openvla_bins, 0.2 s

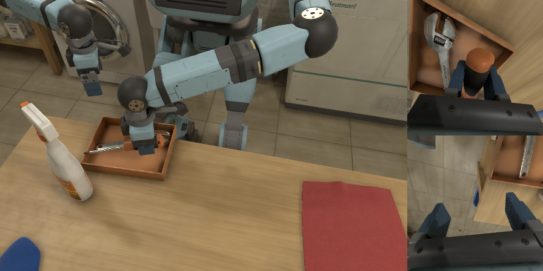R -298 -156 907, 0 64 77, 19 76 -62, 94. L -146 21 849, 0 64 77, 15 76 -63, 33. Camera 748, 0 -64 -77

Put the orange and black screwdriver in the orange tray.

128 128 128 128 128 128 255 123 126 133 128 126 127 0
